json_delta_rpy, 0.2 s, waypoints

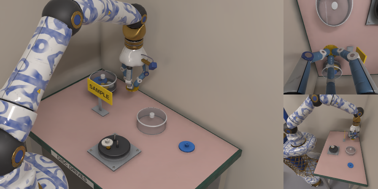R 638 79 108, 0 1 -100, -77 64 1, 7, tips 0 -11 146, 10 6 146, -10 6 146. Base. Camera -305 -636 939, 65 47 -59, 60 -80 3

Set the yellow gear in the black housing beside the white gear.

{"arm": {"position": {"x": -46.3, "y": -19.9, "z": 4.7}, "rotation": {"roll": -0.4, "pitch": 0.2, "yaw": 2.0}, "grip": 0.00, "thumb": {"thumb_x": 0.0, "thumb_y": 4.6, "thumb_z": -2.1}, "index": {"index_x": -6.3, "index_y": -3.7, "index_z": -3.7}, "middle": {"middle_x": 6.4, "middle_y": -3.3, "middle_z": -3.7}}, "base": {"forward": 0.1, "left": 0.2, "turn_left": 0.0}}
